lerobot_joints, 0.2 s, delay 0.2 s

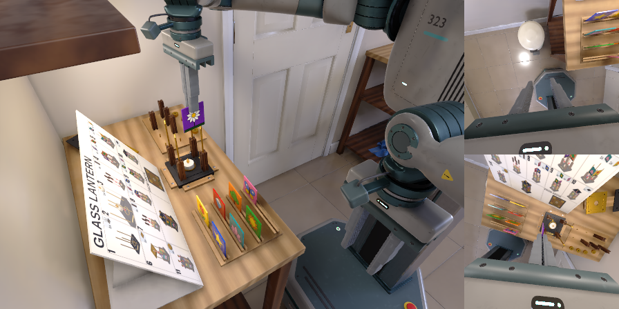R joints 86 56 -75 115 92 -101 45, 545 -309 270, 3 1 -100, 25 -97 0, 2. L joints 88 38 -94 138 85 -88 103, 407 141 178, 0 0 -100, 6 -100 0, 46. Torso joints 753. Base. Camera 719 265 630, -33 -67 -66, -90 45 -1
{"right_j1.pos": 86.2, "right_j2.pos": 55.8, "right_j3.pos": -74.6, "right_j4.pos": 115.0, "right_j5.pos": 91.9, "right_j6.pos": -100.8, "right_j7.pos": 44.7, "right_grip.pos": 1, "left_j1.pos": 88.2, "left_j2.pos": 38.0, "left_j3.pos": -93.9, "left_j4.pos": 137.6, "left_j5.pos": 85.2, "left_j6.pos": -87.9, "left_j7.pos": 103.4, "left_grip.pos": 36, "t1.pos": 753.2, "forward.pos": 0.0, "left.pos": 0.0, "turn_left.pos": 0.0}

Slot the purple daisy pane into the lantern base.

{"right_j1.pos": 83.1, "right_j2.pos": 58.2, "right_j3.pos": -75.3, "right_j4.pos": 112.3, "right_j5.pos": 88.5, "right_j6.pos": -98.3, "right_j7.pos": 49.2, "right_grip.pos": 0, "left_j1.pos": 88.2, "left_j2.pos": 38.0, "left_j3.pos": -93.9, "left_j4.pos": 137.6, "left_j5.pos": 85.2, "left_j6.pos": -87.9, "left_j7.pos": 103.4, "left_grip.pos": 36, "t1.pos": 753.2, "forward.pos": 0.0, "left.pos": 0.0, "turn_left.pos": 0.0}
